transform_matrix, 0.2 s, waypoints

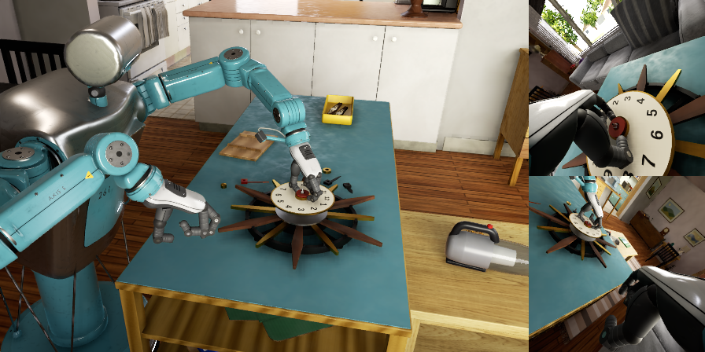R 500 -263 163, 0 0 -100, 91 42 0, 28, tips 16 17 107, 17 77 107, 6 44 74. L 672 99 70, -4 -3 -100, -74 67 1, 20, tips 16 -22 107, 17 -70 108, 6 -45 63. Base. Camera 772 -893 655, -18 87 -47, 98 21 1
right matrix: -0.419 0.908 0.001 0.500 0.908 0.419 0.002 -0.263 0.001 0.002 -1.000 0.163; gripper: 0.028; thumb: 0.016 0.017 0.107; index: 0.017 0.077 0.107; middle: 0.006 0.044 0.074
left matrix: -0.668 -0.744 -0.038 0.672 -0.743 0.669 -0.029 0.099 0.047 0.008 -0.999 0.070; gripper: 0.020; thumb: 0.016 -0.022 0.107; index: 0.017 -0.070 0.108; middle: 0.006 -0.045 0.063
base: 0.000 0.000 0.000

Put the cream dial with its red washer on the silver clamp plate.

right matrix: -0.419 0.908 0.002 0.500 0.908 0.419 0.002 -0.263 0.001 0.002 -1.000 0.163; gripper: 0.029; thumb: 0.016 0.017 0.106; index: 0.016 0.077 0.107; middle: 0.006 0.044 0.073
left matrix: -0.667 -0.744 -0.037 0.672 -0.743 0.668 -0.029 0.099 0.047 0.008 -0.999 0.065; gripper: 0.005; thumb: 0.017 -0.035 0.102; index: 0.019 -0.058 0.103
